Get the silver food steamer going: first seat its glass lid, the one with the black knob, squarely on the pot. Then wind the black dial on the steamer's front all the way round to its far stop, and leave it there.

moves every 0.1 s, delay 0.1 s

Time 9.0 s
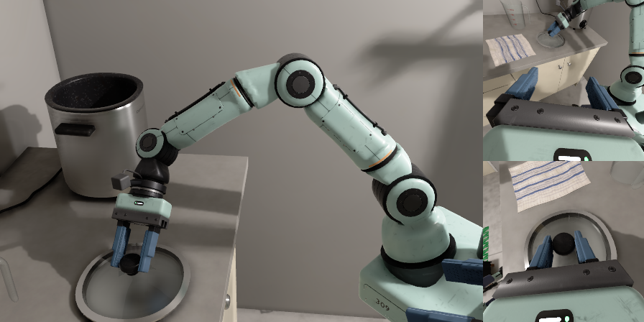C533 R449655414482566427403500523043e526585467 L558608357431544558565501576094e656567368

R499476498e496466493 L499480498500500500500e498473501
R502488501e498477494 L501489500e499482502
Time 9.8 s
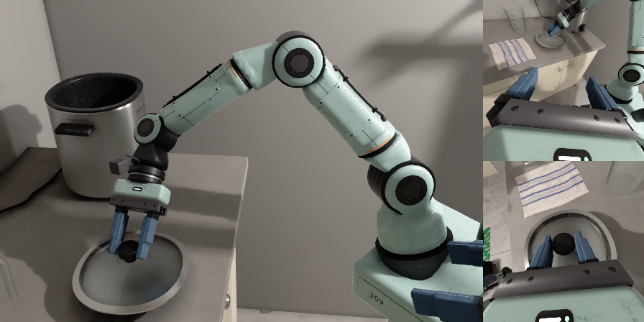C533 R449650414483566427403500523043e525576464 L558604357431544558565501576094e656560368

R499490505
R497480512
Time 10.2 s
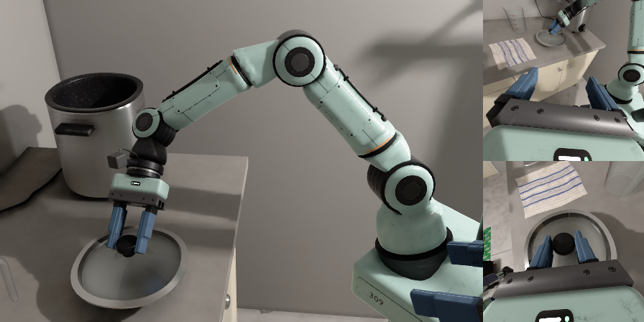C533 R448645417482566427403500524043e526575465 L558604357431544558565501576094e656560368

R486452529500517500500
R486449531500521501500
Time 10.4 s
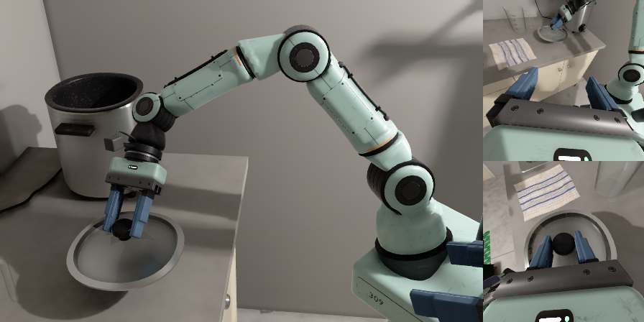C533 R446639420478566429405500530043e528574466 L558604357431544558565501576094e656560368

R485448532500523501500
R485448532499524501500
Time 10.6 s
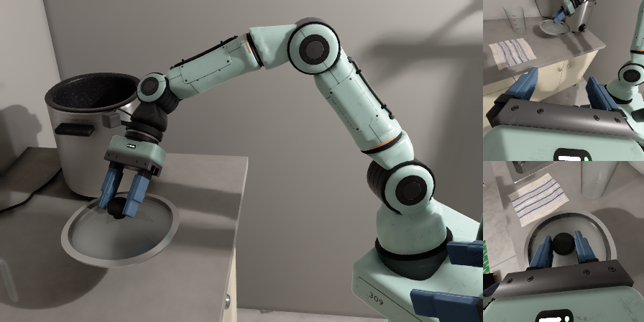C533 R443628427466567434411500545043e535569467 L558604357431544558565501576094e656560368

R484448533499525500500
R485448534499525500500
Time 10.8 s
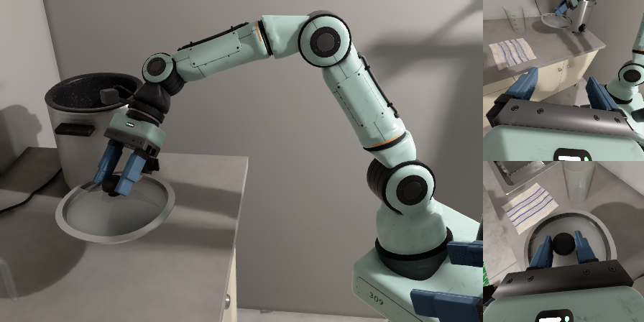C533 R440620433457566439419500558043e539567468 L558604357431544558565501576094e656560368

R485448535500524500500
R485449536500524500500
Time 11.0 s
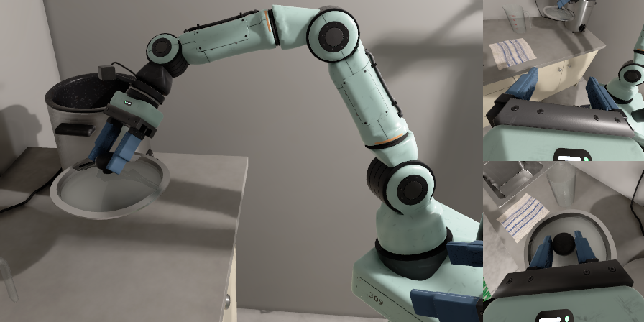C533 R437611438448566446428500569043e542565469 L558604357431544558565501576094e656560368

R484452539500524500500
R482457543499525501500
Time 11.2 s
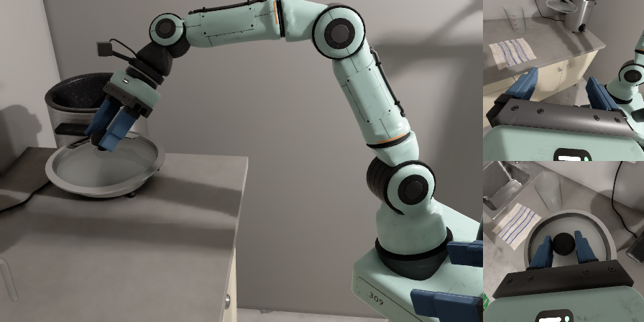C533 R434603445441567454438500579043e543565469 L558604357431544558565501576094e656560368

R481467550500525501500
R479478555500525501500
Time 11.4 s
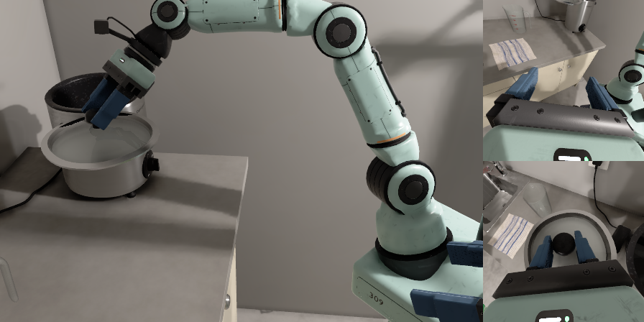C533 R431596453435566463451500587043e543565469 L558604357431544558565501576094e656560368

R478488558500525500500
R477495560500525500500
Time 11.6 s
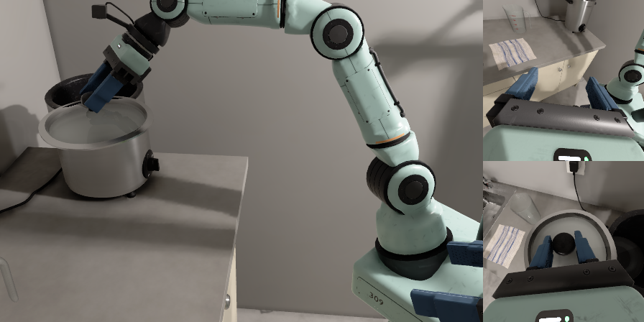C533 R427594463430566473464500593043e541566469 L558604357431544558565501576094e656560368

R478499559500524500500
R479500558500523501500
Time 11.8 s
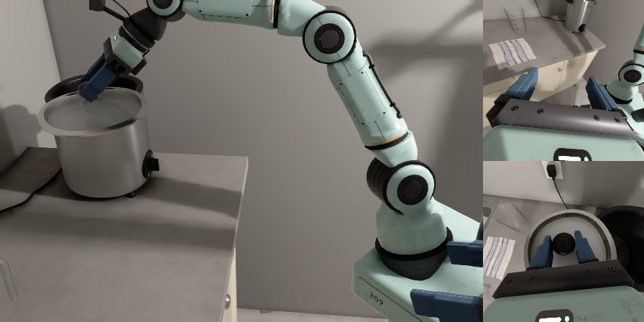C533 R423594473427567484478500598043e538568469 L558604357431544558564501576094e656560368

R482501553500521501500
R485500544500518501500
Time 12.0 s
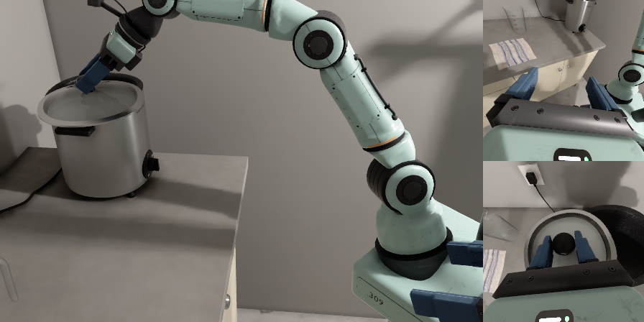C533 R419594482426566493491500600043e534570469 L558603357431544558564501576094e656560368

R490500530500512500500
R495499516
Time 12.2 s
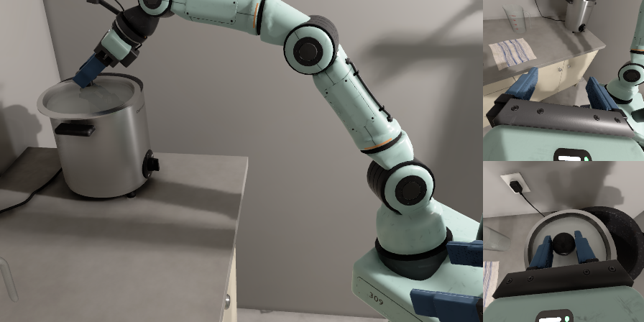C533 R417594489425566500500500600043e531572469 L558603357431544558564501576094e656560368

R499499505500502500500
hold
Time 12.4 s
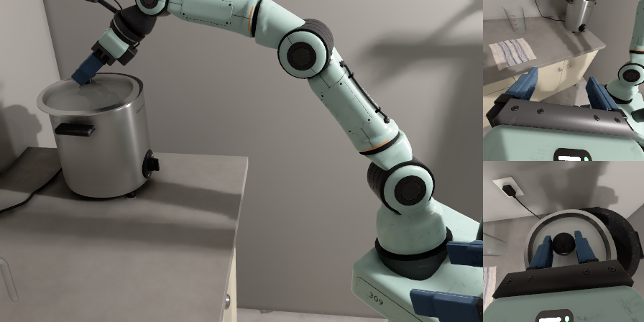C533 R416595490425567501502501600043e530573469 L558603357431544558565501576094e656560368

hold
R501498500
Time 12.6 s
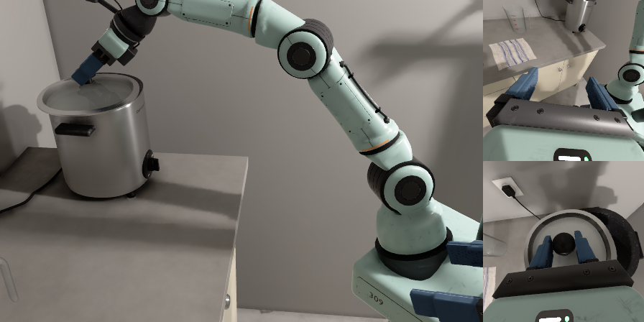C533 R416595490425566501502500600043e530573469 L558603357431544558565501576094e656560368

hold
R500499504
R499500514
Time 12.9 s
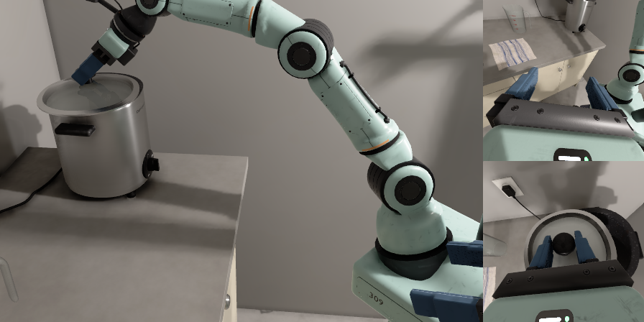C533 R416595490425567501502500600043e530573469 L558603357431544558565501576094e656560368

R498501524
R497502531500500501500
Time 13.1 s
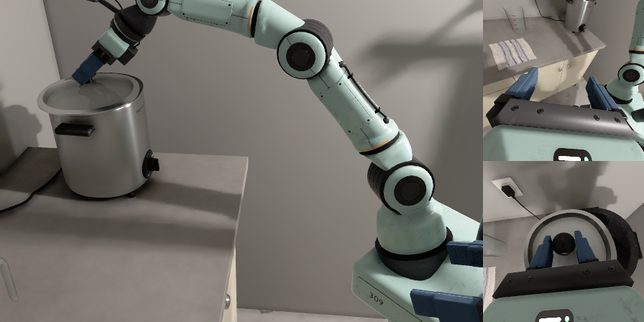C533 R416595493425566501502500600043e528575470 L558604357431544558565501576094e656560368

R497503532
R497502528
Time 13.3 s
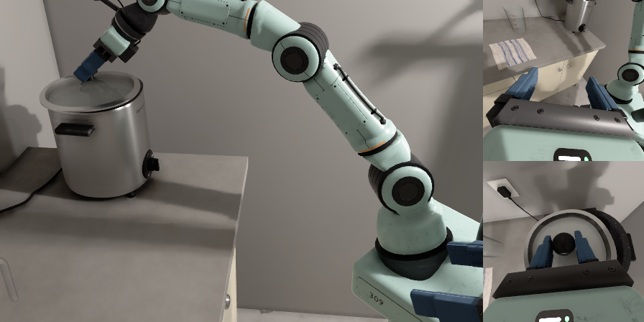C533 R415595498425566501502500600043e526577473 L558603357431544558565501576094e656560368

R498501522
R499501515
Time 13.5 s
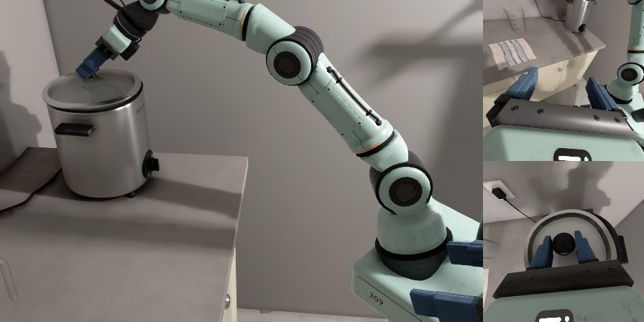C533 R415596503425566501502501600043e524580475 L558603357431544558565501576094e656560368

R499501510
R500502505
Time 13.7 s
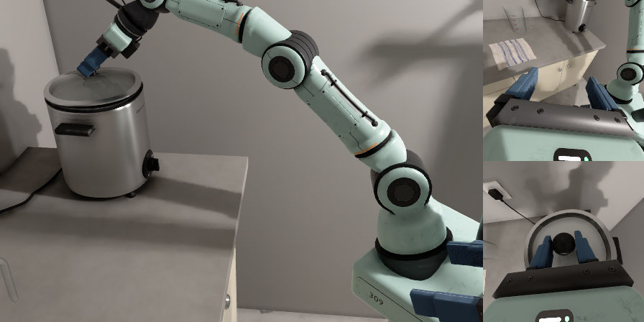C533 R414596505425566501502501600043e523582476 L558603357431544558565501576094e656560368

R500504502
R501506500
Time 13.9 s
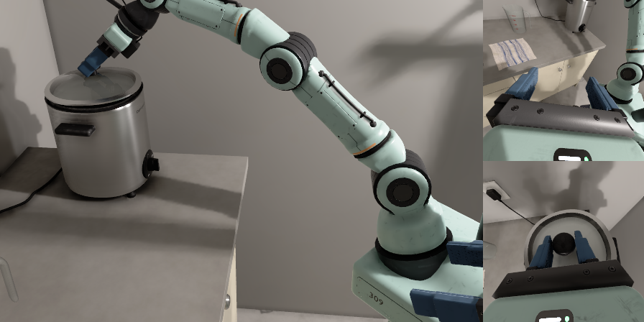C533 R414597506425566501502500600043e523582476 L558603357431544558565501576094e656560368

R501506500
R501506500
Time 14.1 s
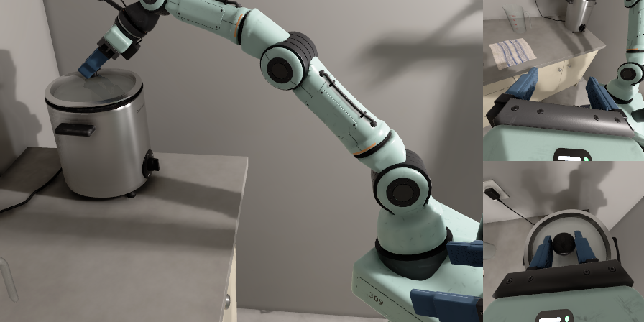C533 R414598506425566501502500600043e524581476 L558603357431544558565501576094e656560368

R501505500
hold
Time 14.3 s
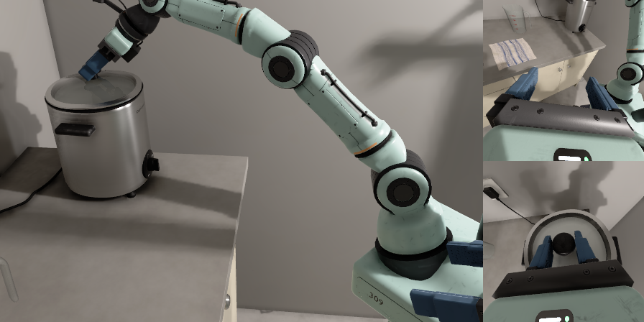C533 R414600507425566501502500600043e524580476 L558603357431544558565501576094e656560368

hold
hold
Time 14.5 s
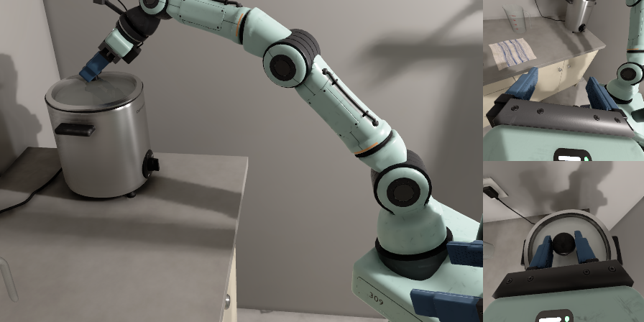C533 R414600507425566501502500600043e524580476 L558603357431544558565501576094e656560368

R499502500500500500527
hold
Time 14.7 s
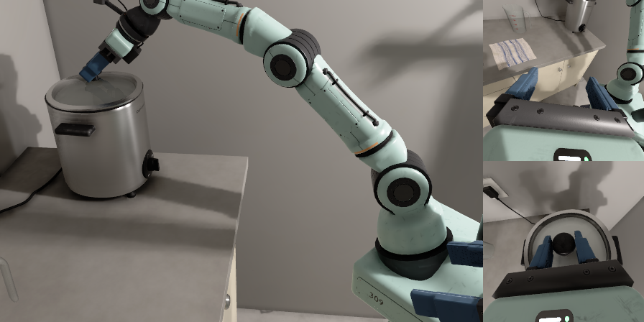C533 R414600506425566501502500600055e524580476 L558604357431544558565501576094e656560368

hold
R500501500
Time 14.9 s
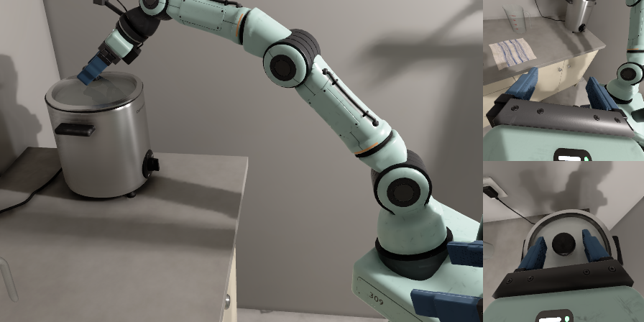C533 R414600507425566501502500600070e524580476 L558604357431544558565501576094e656560368

R501500500
R509491499
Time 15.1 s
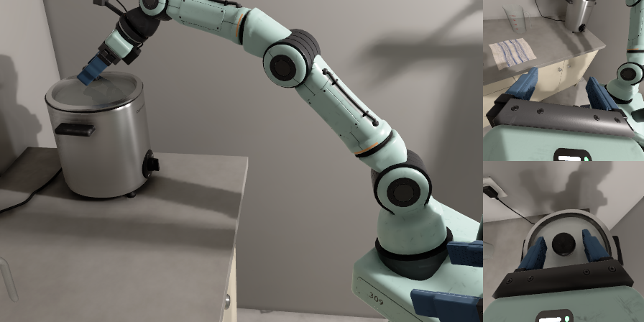C533 R414600507425566501502500600070e524580476 L558604357431544558565501576094e656560368

R520477499
R535466501503499500500
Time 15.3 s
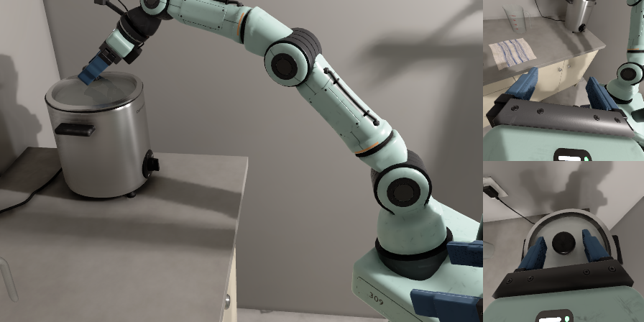C533 R416598506425566501502500600070e527578475 L558604357431544558565501576094e656560368

R547462504507497501500
R553467508515493503500
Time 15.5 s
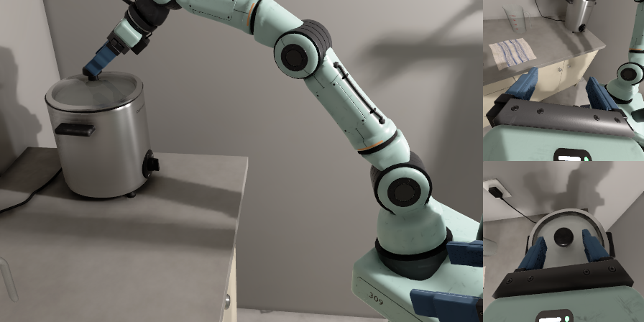C533 R424591507424565502501497600070e533572474 L558604357431544558565501576094e656560368

R555474512523490505497
R555487512529487506500
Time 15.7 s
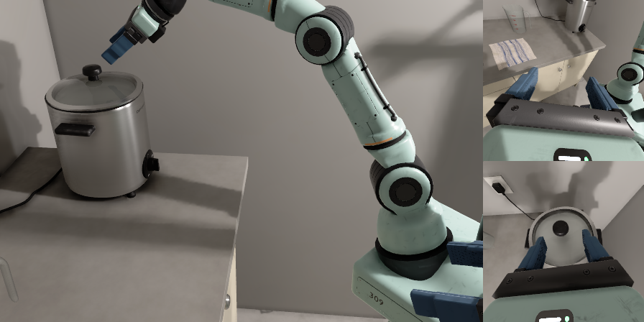C533 R433586509422562506496485599068e545565474 L558604357431544558565501576094e656560368

R554498510532486506495
R547515505533485506500
